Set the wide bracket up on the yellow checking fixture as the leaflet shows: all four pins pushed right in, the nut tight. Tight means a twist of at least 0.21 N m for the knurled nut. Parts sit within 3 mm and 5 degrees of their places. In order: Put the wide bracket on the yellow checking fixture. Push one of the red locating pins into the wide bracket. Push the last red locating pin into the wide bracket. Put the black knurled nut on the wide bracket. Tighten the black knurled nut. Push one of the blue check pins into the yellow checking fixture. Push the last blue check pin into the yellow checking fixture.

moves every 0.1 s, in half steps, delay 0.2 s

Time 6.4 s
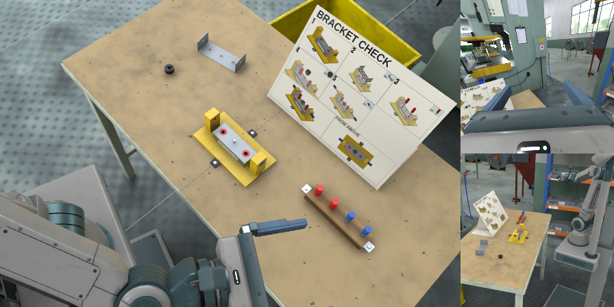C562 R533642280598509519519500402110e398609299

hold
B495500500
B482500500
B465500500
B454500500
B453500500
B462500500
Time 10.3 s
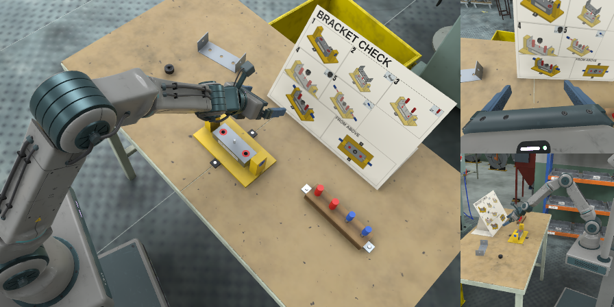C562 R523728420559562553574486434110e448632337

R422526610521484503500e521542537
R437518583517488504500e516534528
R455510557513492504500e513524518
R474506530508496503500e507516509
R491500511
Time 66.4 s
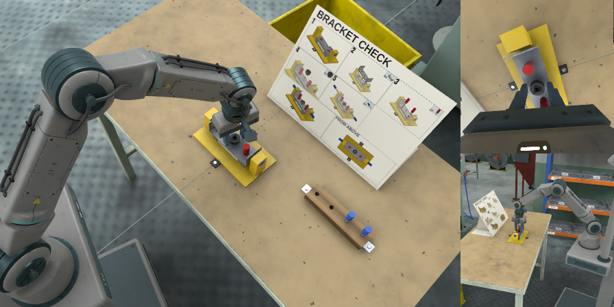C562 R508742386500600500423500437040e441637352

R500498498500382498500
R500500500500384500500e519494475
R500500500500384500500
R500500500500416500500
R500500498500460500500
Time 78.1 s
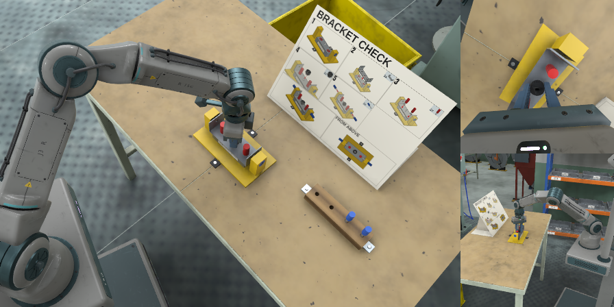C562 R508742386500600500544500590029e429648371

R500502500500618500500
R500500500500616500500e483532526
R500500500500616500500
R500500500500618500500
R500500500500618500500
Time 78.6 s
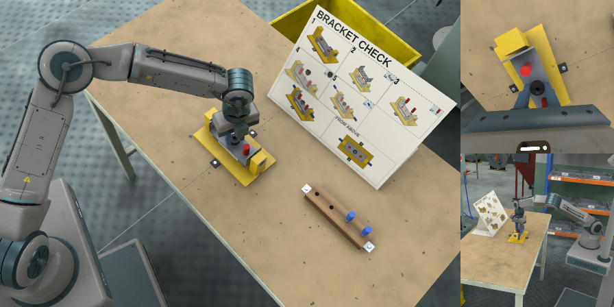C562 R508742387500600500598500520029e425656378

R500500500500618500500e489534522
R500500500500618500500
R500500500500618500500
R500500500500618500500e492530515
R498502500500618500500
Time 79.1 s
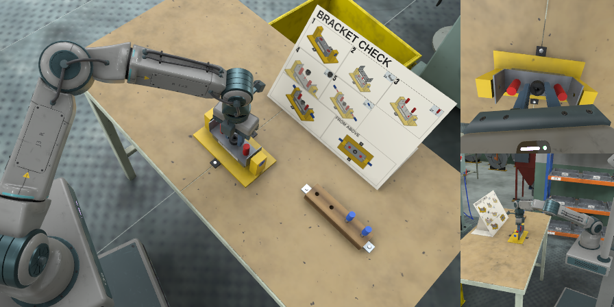C562 R508742387500600500568500427029e422663382

R498502500500606500500
R498502500500566502500
R500500500500526500500
hold
hold
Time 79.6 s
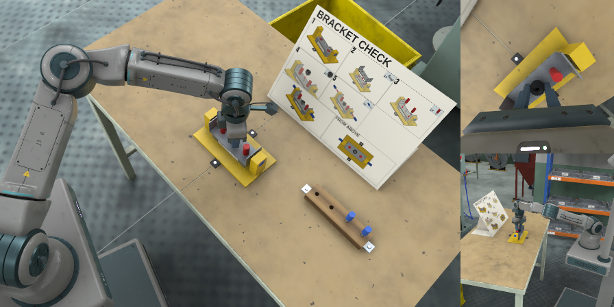C562 R508742387500600500506500400029e421668384

R500500500500500500510
R500500500500500500508
hold
R500500500
hold
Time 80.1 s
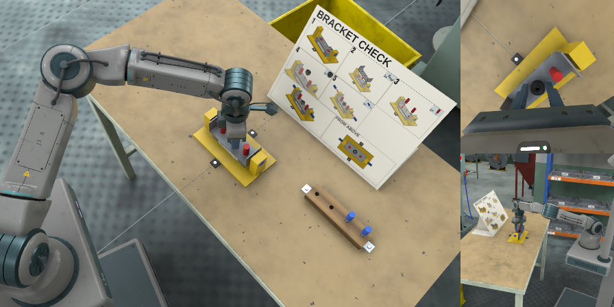C562 R508742387501600500506500400037e421668384

hold
R500484500e498498500
R502464498e496496501
R511436490501500496500e497482494
R523420479501500490506e498470488
R550428455501500480500e504470485
R574450433502500469500e508480487
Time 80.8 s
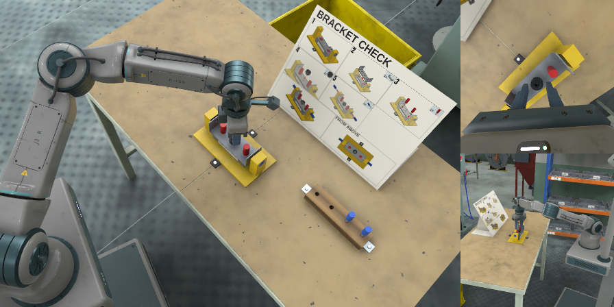C562 R511729384505600500506500400043e420665383

R590474419503500461500e515490490
R594486416502500459500e519496491
R594492416502500457500e525500492
R595494416502500457500e531502490
R595492416502500457500e537500487
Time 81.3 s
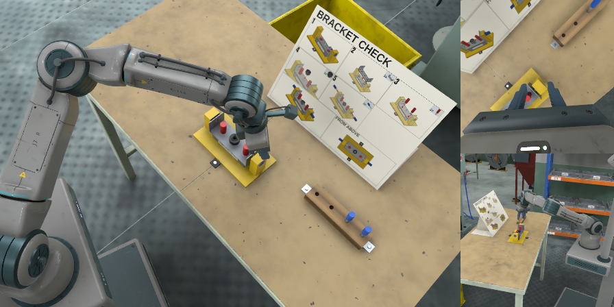C562 R534723364537593503506500400043e425662380

R594492416502500457500e542498482
R594492416502500457500e548500479
R594494416502500457500e555506476
R594498418502500457500e561516475
R588510421502500459500e566536479
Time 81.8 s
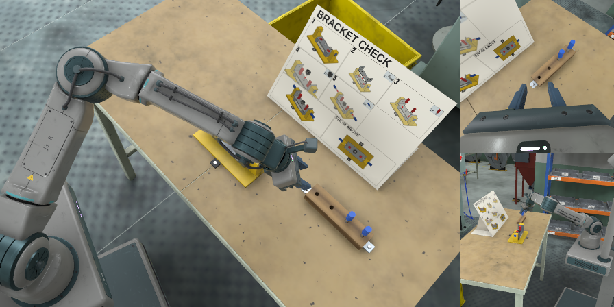C562 R557721344567574505507500400043e436662376

R580528433503500465500e565560487
R566544449502500473500e561576492
R543546472502500484500
R521540489
R506520499
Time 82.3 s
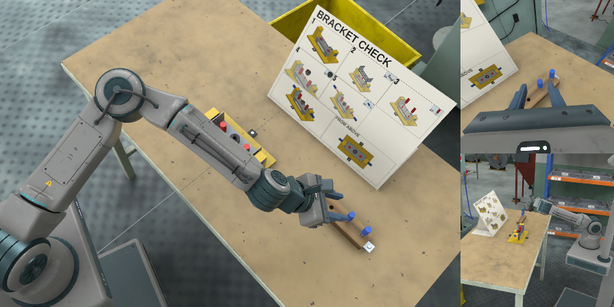C562 R573728331582557506507500400043e451675372

R502510502
hold
hold
hold
R506510499
R514522500498500500500
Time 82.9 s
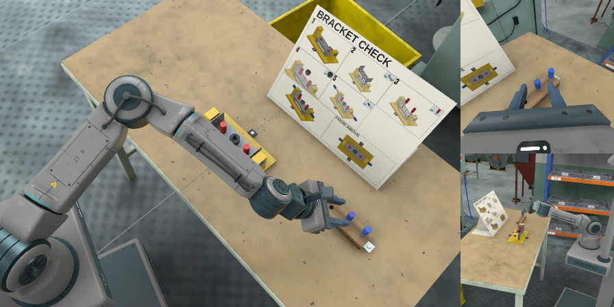C562 R574731331582556506507500400043e452677372

R526530500
R531530502
R529524502e521528491
R523518503
R514510502
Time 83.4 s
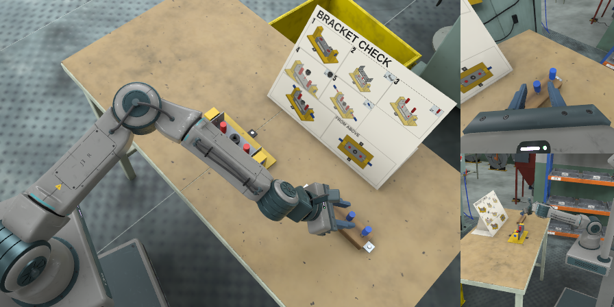C562 R580738331582556505507500400043e457682370

hold
hold
R498498500500498500460
R500500500500498500460
R500500500500500500463
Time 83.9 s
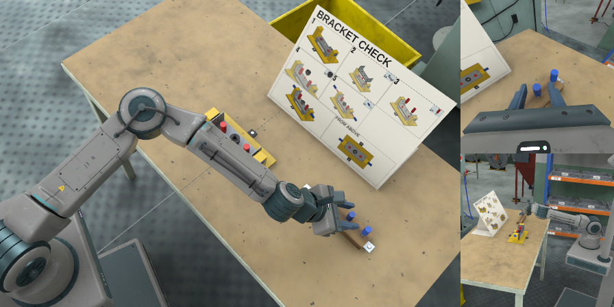C562 R581739332582556506508500400022e458684369

R500500500
hold
hold
R500484500
R500466500
R498440500502500502500e491454493
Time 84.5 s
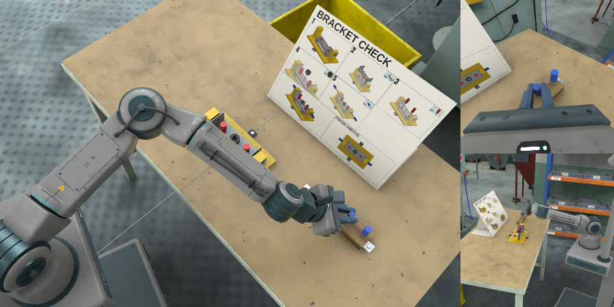C562 R581737332582556506507500400015e458683369

R492430503507500505500e492442487
R483438508514500514500e491428479
R474460514521502523500e494428473
R468486517526502529500e498440472
R464504519528502530500e502456473
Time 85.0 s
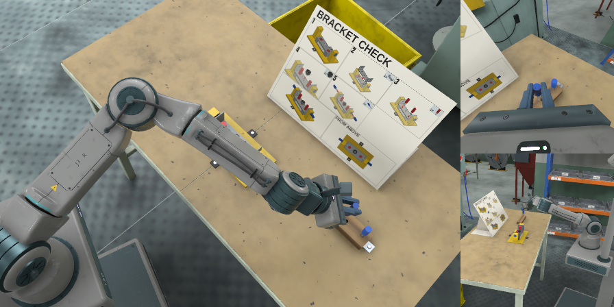C562 R578724333577563511506509401015e456669365

R464514517528502530500e506466473
R466516517528502530500e510474472
R466514517528502528500e513478474
R466512519528502528500e513480474
R464512519528502528500e515484474
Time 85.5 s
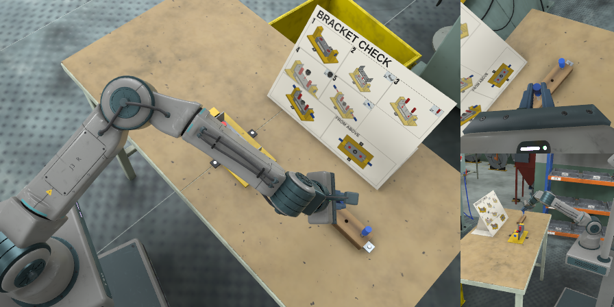C562 R570727337560576526499534406015e457660359

R464512519528502528500e516486472
R464512519528502530500e516488472
R465512521528502530500e518492471
R466510517528502528500e519494473
R466510519528500528500e521496473
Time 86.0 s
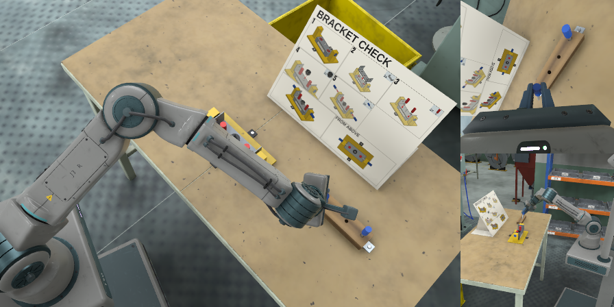C562 R561730342541580544485553417015e461657352

R466510519528500528500e521498473
R466510519528502528500e521502473
R464510519528502530500e519502473
R464508519528502530500e521504475
R464510519528502528500e519506477
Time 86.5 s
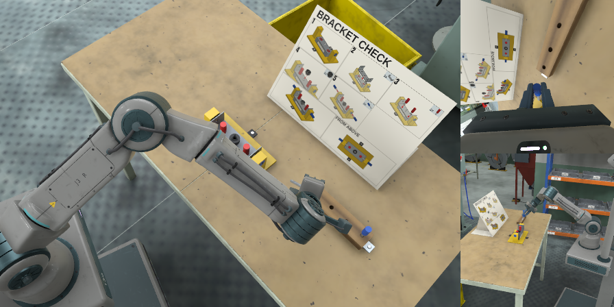C562 R551733347520574565467567434015e465656346

R463514521528502528500e517508479
R459518526526502527500e514510486
R460522530524502525500
R465526527516500516500
R474522520509500509500
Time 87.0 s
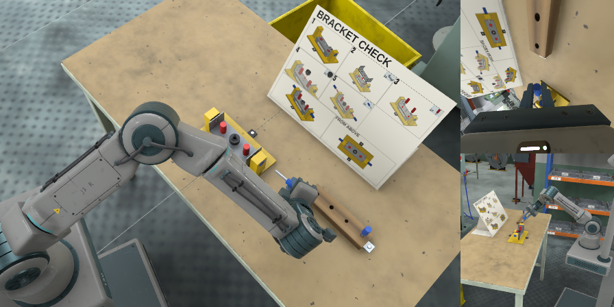C562 R542737353507562578451571449015e469658342

R486512512
hold
hold
hold
R492500503
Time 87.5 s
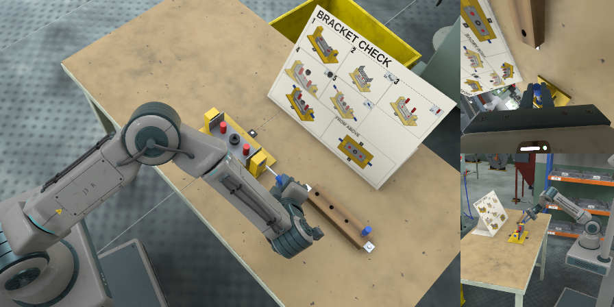C562 R539740356505559581448571452015e469659343

R485502510
R484502512
R486502514
R484500516
R477500523e483492521
R474500528e479492523
